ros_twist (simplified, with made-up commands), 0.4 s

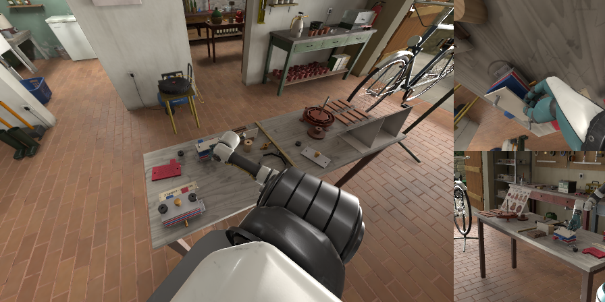R 473 -454 94, 93 -15 -34, -32 17 -93, 0, tips 14 39 124, 24 53 125, 6 55 125, -10 43 56, -22 42 51. Base. Head -50 49. Camera 42 -65 729, 42 -51 -75, -77 -64 0

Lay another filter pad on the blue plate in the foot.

twist: {linear: {x: 0.000, y: 0.000, z: -0.001}, angular: {x: 0.00, y: 0.00, z: 0.00}}
gripper: {position: 0.004}
thumb: {thumb_x: -0.001, thumb_y: -0.015, thumb_z: 0.003}
index: {index_x: 0.001, index_y: 0.012, index_z: 0.002}
middle: {middle_x: 0.000, middle_y: 0.012, middle_z: 0.002}
ring: {ring_x: 0.000, ring_y: 0.000, ring_z: 0.000}
little: {little_x: 0.000, little_y: 0.000, little_z: 0.000}
cmd_vel: {linear: {x: 0.000, y: 0.000}, angular: {z: 0.000}}
head: {pan: 0.00, tilt: 0.00}
